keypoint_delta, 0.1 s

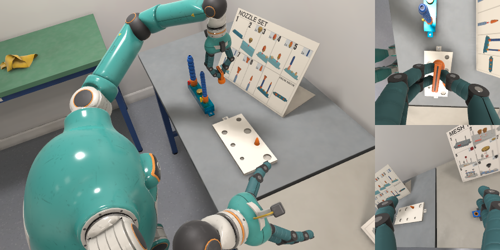R 112 556 299, 69 49 53, 35 42 -84, 126, tips 0 -75 146, 12 74 147, -12 74 147. L 24 638 852, 1 100 0, 93 -1 36, 3, tips 0 10 144, 12 -10 146, -12 -12 146. Base. Camera 885, -10 72 69, 99 14 0

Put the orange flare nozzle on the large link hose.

R500501500500500500500500500 L471489550494500500503500503t500471481i500526486m500523488 B500500500
